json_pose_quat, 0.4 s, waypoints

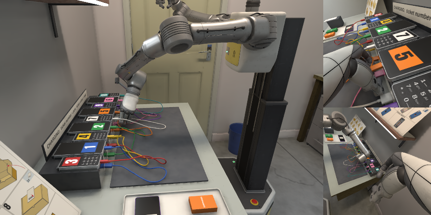R 477 -170 519, -13 12 -98, 72 69 0, 12, tips 16 31 122, 18 71 124, 7 47 80, -11 44 71. L 701 283 26, 38 3 -92, 12 -99 2, 12, tips 16 -31 122, 18 -71 124, 7 -47 80, -11 -44 71. Base. Camera 515 1117 487, -1 -91 -41, -100 1 0
{"right": {"position": [0.477, -0.170, 0.519], "rotation": [0.083, -0.390, -0.917, -0.033], "gripper": 0.012, "thumb": [0.016, 0.031, 0.122], "index": [0.018, 0.071, 0.124], "middle": [0.007, 0.047, 0.080], "ring": [-0.011, 0.044, 0.071]}, "left": {"position": [0.701, 0.283, 0.026], "rotation": [0.002, -0.979, -0.059, -0.197], "gripper": 0.012, "thumb": [0.016, -0.031, 0.122], "index": [0.018, -0.071, 0.124], "middle": [0.007, -0.047, 0.080], "ring": [-0.011, -0.044, 0.071]}, "base": [0.000, 0.000, 0.000]}

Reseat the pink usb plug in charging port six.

{"right": {"position": [0.478, -0.170, 0.519], "rotation": [0.083, -0.390, -0.917, -0.032], "thumb": [0.017, 0.030, 0.122]}, "left": {"position": [0.690, 0.282, 0.031], "rotation": [0.002, -0.979, -0.055, -0.196], "gripper": 0.011, "index": [0.018, -0.070, 0.124], "middle": [0.007, -0.048, 0.084]}}
